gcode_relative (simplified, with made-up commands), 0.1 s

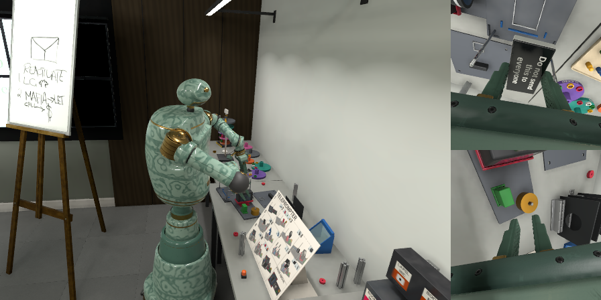R 349 79 132, 44 25 -86, 75 43 50, 20. L 301 370 164, 23 13 -97, -50 86 0, 51. Base. Camera 441 -1322 919, -15 93 -35, 98 17 4

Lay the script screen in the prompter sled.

T2 G91 G1 X-9.3 Y-8.5 Z-19.6 A0.0 B0.0 C0.0 S41.3
